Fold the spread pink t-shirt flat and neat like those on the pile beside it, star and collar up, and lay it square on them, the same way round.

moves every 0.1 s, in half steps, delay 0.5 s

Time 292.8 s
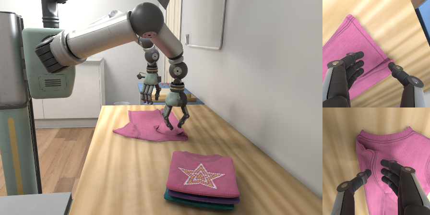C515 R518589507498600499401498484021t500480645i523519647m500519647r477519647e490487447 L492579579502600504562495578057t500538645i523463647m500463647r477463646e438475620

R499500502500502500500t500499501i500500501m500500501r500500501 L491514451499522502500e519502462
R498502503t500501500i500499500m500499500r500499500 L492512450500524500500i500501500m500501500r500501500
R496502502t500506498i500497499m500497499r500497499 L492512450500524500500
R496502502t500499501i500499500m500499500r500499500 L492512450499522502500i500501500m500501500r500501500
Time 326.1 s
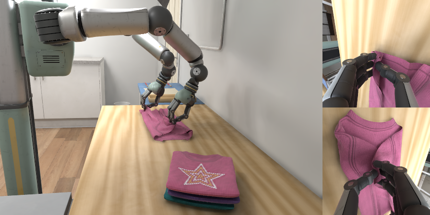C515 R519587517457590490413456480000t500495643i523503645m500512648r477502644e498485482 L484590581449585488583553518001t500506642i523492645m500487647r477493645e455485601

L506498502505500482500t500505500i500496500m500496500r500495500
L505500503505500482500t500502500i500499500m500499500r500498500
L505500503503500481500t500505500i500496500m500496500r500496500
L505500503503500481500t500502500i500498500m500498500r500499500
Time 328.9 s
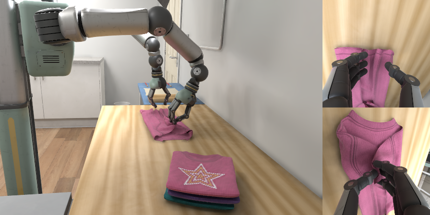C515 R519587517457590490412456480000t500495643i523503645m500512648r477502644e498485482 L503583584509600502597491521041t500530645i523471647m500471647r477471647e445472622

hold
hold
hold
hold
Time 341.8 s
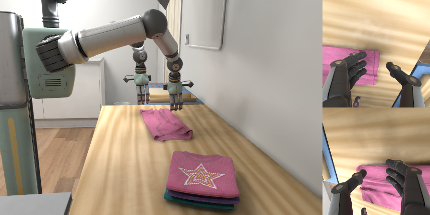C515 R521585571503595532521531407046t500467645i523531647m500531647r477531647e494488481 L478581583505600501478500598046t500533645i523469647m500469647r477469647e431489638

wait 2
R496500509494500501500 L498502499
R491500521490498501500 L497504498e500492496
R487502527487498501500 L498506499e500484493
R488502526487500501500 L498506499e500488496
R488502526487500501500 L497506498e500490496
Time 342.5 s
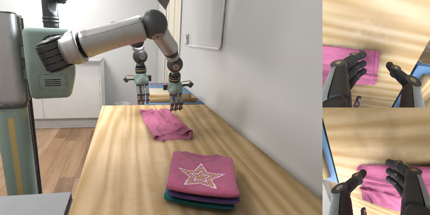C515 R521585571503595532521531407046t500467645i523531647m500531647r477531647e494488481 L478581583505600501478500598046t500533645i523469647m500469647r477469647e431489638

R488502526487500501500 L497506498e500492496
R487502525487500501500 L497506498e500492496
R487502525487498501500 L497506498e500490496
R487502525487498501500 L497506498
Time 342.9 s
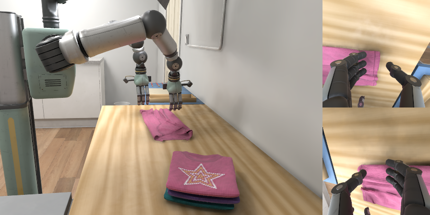C515 R519585576502597525521524405046t500467645i523531647m500531647r477531647e492487492 L478582583505600501478500598046t500533645i523469647m500469647r477469647e431487637

R487502525487500501500 L498506499
R488502526487500501500 L498506499
R489502524487500501500 L498506499498500499500
R488504523487498501500 L497506498
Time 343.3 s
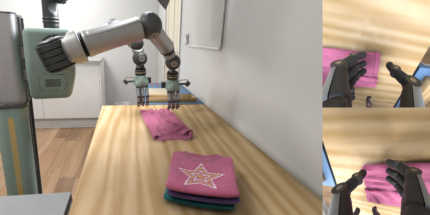C515 R517586581500599515521515403046t500467645i523531647m500531647r477531647e487488506 L478584583505600501478500598046t500533645i523469647m500469647r477469647e431484636

R486502522488498500500 L497506498
R491498513
R496498502
hold
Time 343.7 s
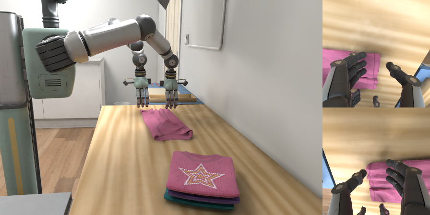C515 R515587587499600506521506403046t500467645i523531647m500531647r477531647e480491519 L478586583505600501478500598046t500533645i523469647m500469647r477469647e432485636

hold
hold
hold
Le502492494
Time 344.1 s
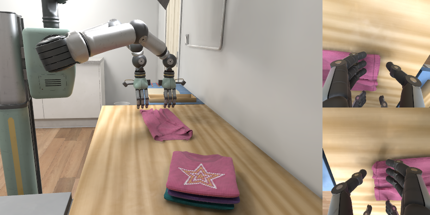C515 R513587591499600499522499403046t500467645i523531647m500531647r477531647e475493528 L477587583505600500478501598046t500533645i523469647m500469647r477469647e432486637

Le501478487
Le500468481
R498500496 L498502496
R499506497 L498508496
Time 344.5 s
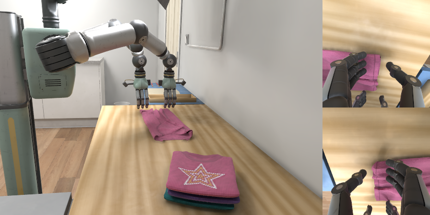C515 R513587591499600499522500403046t500467645i523531647m500531647r477531647e475493527 L477587583505600500478501598046t500533645i523469647m500469647r477469647e432486637

R498512499 L499514497
R498514499499502502500 L499516497
R498514499 L499516497
R497514498500500500500 L499516497
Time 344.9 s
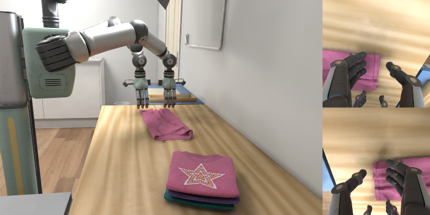C515 R513587591499600499522500403046t500467645i523531647m500531647r477531647e475493527 L477587583505600500478501598046t500533645i523469647m500469647r477469647e431481634

R498512496 L499512497503500499500
hold
R499500497 L498500496
hold
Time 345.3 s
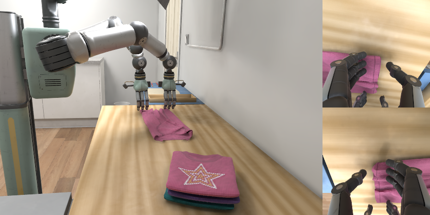C515 R513591592498600499521499402046t500467645i523531647m500531647r477531647e475496529 L477591583505600500478501598046t500533645i523469647m500469647r477469647e433483634

hold
hold
R498498496
L500498496
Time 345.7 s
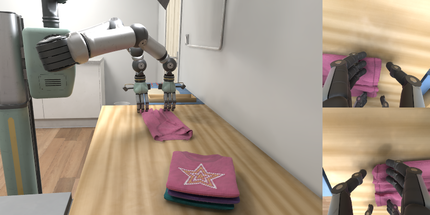C515 R513593591498600499522499402046t500467645i523531647m500531647r477531647e475497529 L478593583505600501478500598046t500533645i523469647m500469647r477469647e434484633

R499498494
hold
R498498496
hold
hold
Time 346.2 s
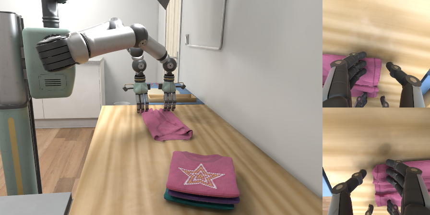C515 R513593592498600499522499402046t500467645i523531647m500531647r477531647e475497529 L477593583505600501478500598046t500533645i523469647m500469647r477469647e434484633

hold
R498500496 L499500497
R498504496 L499502497
R498506496 L499504497
R499504497 L498504499
R499504497 L498504499
R498504496 L498504499
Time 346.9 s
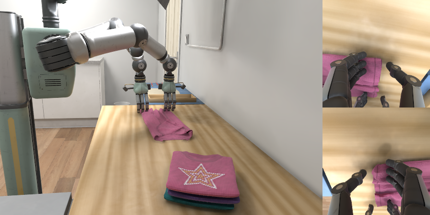C515 R513593591498600499522499402046t500467645i523531647m500531647r477531647e475497529 L478593582505600501478500598046t500533645i523469647m500469647r477469647e434484633

R498504496r500501500 L499504497
R498506496 L499506497
Rm500501500
Lr500499500
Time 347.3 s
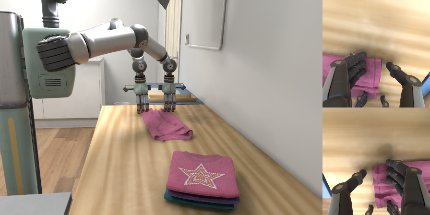C515 R513594591498600499522499402046t500467645i523531647m500531647r477531647e475498529 L478594582505600501478500598046t500533645i523469647m500469647r477469647e434485633

R498504499
Rm500502501r500502501 Lm500499501
Rr500502501
R498506496r500502501 Lm500498501r500498500
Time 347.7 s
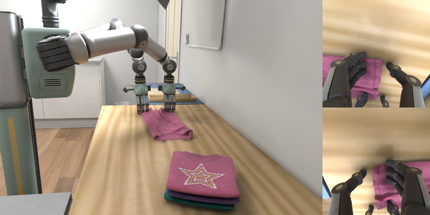C515 R513595591498600499522499402045t500467645i523531647m500530646r477530646e475498529 L478594582506600501478500598046t500533645i523469647m500469646r477469647e435485633

hold
Rm500502501r500503501
hold
hold
hold
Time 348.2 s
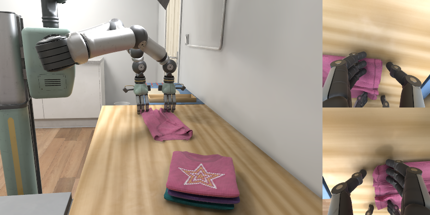C515 R513595591498600498522499402046t500467645i523531647m500531646r477531646e475499529 L478594582506600501478501598046t500533645i523469647m500469646r477468646e435486633

R498504499500500500500m500503501r500504501 L498504499499500502500
R498504496t500502500i500499500m500500501r500500501 Lt500499500i500501500m500499501
R498506496500500500500t500505499i500498500m500498500r500498500 L499504497t500496499i500502499m500502500r500502500
R499506494t500503500i500497500r500497500 L499504494t500499500i500501500m500501500r500501500
R499504494t500503500i500499500 L499504494t500497500i500503500m500503500r500503500
R499504494t500506499i500497500m500497500r500497500 L499502494t500497499i500502500m500501500r500501500
R499504494t500502500m500498500 L499502494t500499500i500501500m500500501
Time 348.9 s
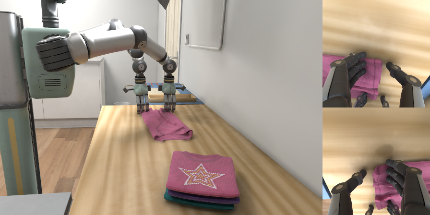C515 R513595591498600498522498402046t500468645i523531647m500531647r477531647e474499530 L478594582505600499478502598046t500533645i523469647m500469646r477468646e434486634

R499504494t500503500i500495500m500496500r500496500 L500502496t500497500i500503500m500502501r500503501
R499504494t500502500i500499500m500500501r500499500 L499502494t500496501i500505500m500503501r500504501
R499504494t500500501i500499500 L500502493m500504500r500504500
R499504494t500502500i500497500m500498501r500498501 Lt500496500i500505500m500504500r500505500
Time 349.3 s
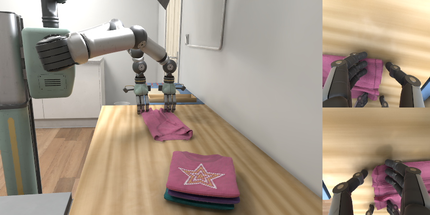C515 R513595591498600497521498402038t500472645i523528647m500528646r477528646e474499530 L478595582505600500478502598041t500530645i523471646m500471646r477471646e434486633

R499504494t500504500i500495500m500497501r500497501 L500504496t500495500i500505500m500504501r500505500
R499504494i500495500m500497501r500497501 L500504496
R499504494t500505500i500495500m500496500r500496500 L499504497t500495500i500504500m500503501r500505500
R499504494m500496500r500496500 L499504497m500504500
